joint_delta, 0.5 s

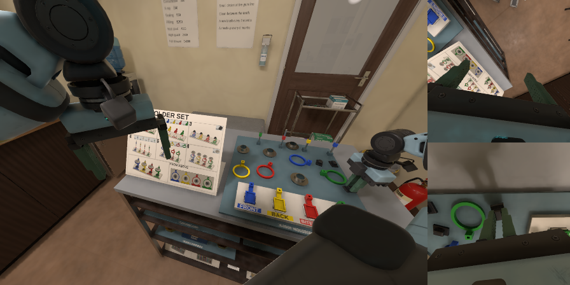R joints 74 115 -76 103 101 -64 -73, 242 -657 907, 0 0 -100, -87 50 0, 13. L joints 123 9 -66 91 101 -115 86, 432 4 1161, 0 0 -100, 0 100 0, 110. Torso joints 432. Base. Camera 179 -40 1357, 72 -37 -59, -45 -89 0

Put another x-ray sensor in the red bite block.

R530540570694466433326495 L498500499500499501499500 T501 B500500500
